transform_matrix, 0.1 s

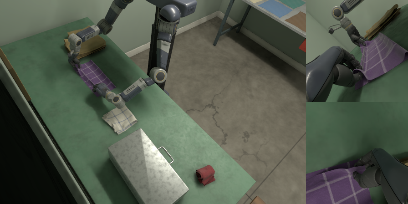R 524 -190 826, -30 34 -89, 59 -67 -45, 0, tips 15 47 121, 21 56 125, 4 55 124, -12 52 122, -27 54 109. L 523 82 827, 14 -60 -78, 1 79 -61, 4, tips 15 -39 124, 21 -58 126, 4 -58 125, -13 -57 122, -27 -57 109. Base. Camera 946 981 2041, -44 -40 -80, -76 64 10
right matrix: 0.750 0.591 -0.298 0.524 0.662 -0.667 0.343 -0.190 0.004 -0.455 -0.891 0.826; gripper: 0.000; thumb: 0.015 0.047 0.121; index: 0.021 0.056 0.125; middle: 0.004 0.055 0.124; ring: -0.012 0.052 0.122; little: -0.027 0.054 0.109
left matrix: -0.990 0.014 0.140 0.523 -0.074 0.794 -0.604 0.082 -0.120 -0.608 -0.785 0.827; gripper: 0.004; thumb: 0.015 -0.039 0.124; index: 0.021 -0.058 0.126; middle: 0.004 -0.058 0.125; ring: -0.013 -0.057 0.122; little: -0.027 -0.057 0.109
base: 0.000 0.000 0.000

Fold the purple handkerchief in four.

right matrix: 0.750 0.590 -0.299 0.524 0.662 -0.667 0.344 -0.190 0.004 -0.455 -0.890 0.826; thumb: 0.019 0.065 0.111; index: 0.020 0.041 0.119; middle: 0.004 0.051 0.121; little: -0.027 0.055 0.109
left matrix: -0.990 0.015 0.140 0.523 -0.074 0.794 -0.604 0.082 -0.120 -0.608 -0.785 0.827; gripper: 0.012; thumb: 0.015 -0.032 0.124; index: 0.021 -0.059 0.125; middle: 0.004 -0.059 0.125; ring: -0.013 -0.059 0.122; little: -0.028 -0.061 0.109
